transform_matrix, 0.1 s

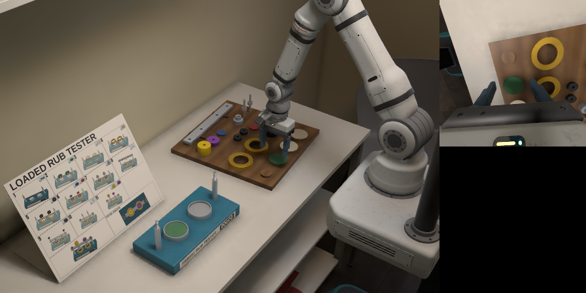R 469 -41 91, 1 0 -100, 100 0 1, 74. Base. Camera -287 1306 1203, 47 -66 -58, -81 -59 1
matrix: 0.002 1.000 0.009 0.469 1.000 -0.002 0.004 -0.041 0.004 0.009 -1.000 0.091; gripper: 0.074
base: 0.000 0.000 0.000

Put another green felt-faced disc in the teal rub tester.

matrix: 0.002 1.000 0.007 0.467 1.000 -0.002 -0.002 -0.073 -0.002 0.007 -1.000 0.073
